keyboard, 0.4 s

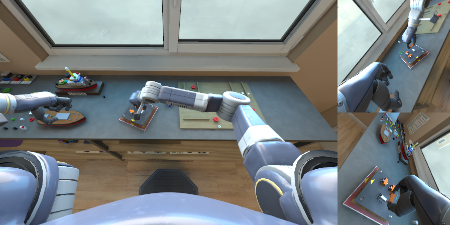R -153 539 379, 8 97 21, -91 -1 41, 13, tips 15 29 124, 15 68 125, 7 45 62, -10 43 55, -22 42 51. L -418 399 242, 1 100 0, -48 0 -88, 21, tips 17 -22 107, 17 -72 108, 6 -43 74, -10 -40 66, -21 -39 60. Base. Head 0 57. Camera 632, 0 84 54, 100 0 0

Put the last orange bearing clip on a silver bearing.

R> a5 f17 s1 q1 x13
